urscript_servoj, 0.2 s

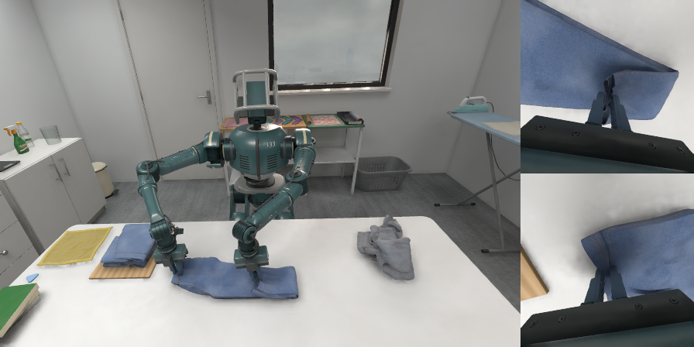R joints 90 51 -109 82 -81 68 -152, 515 -314 19, 0 11 -99, 1 99 11, 12. L joints 86 -10 -99 33 89 -88 44, 576 -7 57, -1 15 -99, 0 99 15, 13. Torso joints 293. Base. Camera 1217 40 803, -89 -3 -46, -1 100 -4
servoj([1.5666, 0.8971, -1.9002, 1.4225, -1.4210, 1.1902, -2.6509]) # right
rq_move(226) # right
servoj([1.4940, -0.1826, -1.7208, 0.5791, 1.5458, -1.5424, 0.7745]) # left
rq_move(224) # left
set_torso([0.293])
set_base([0.000, 0.000, 0.0000])

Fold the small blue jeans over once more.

servoj([1.5599, 0.8939, -1.9029, 1.4190, -1.4202, 1.1868, -2.6519]) # right
rq_move(235) # right
servoj([1.4888, -0.1834, -1.7029, 0.5774, 1.5522, -1.5227, 0.7731]) # left
rq_move(168) # left
